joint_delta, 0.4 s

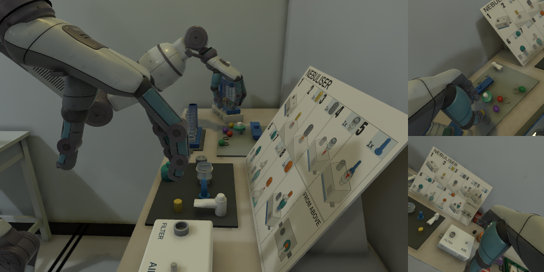R joints 62 56 -31 128 -134 91 -132, 640 -266 1028, 0 0 -100, 100 0 0, 119, tips 21 -14 152, 30 130 154, 6 130 155. L joints 50 23 10 97 31 -91 -15, 769 425 908, 0 -1 -100, -98 19 0, 27, tips 22 -34 153, 30 -82 154, 6 -82 154. Torso joints 472. Base. Camera 774 -576 1187, -8 92 -38, 100 8 -2

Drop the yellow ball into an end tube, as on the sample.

L501509497433521553444501t500501500i500499500m500500500 B500500500
